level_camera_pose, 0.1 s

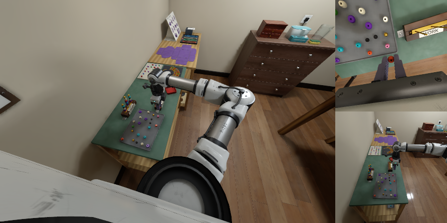R -56 548 471, 0 100 0, 29 0 96, 15. Base. Camera 662, 0 79 62, 100 0 0
R486637368500600500529500596015 B500500500

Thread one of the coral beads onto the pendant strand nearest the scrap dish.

R486629378500600500528500596011
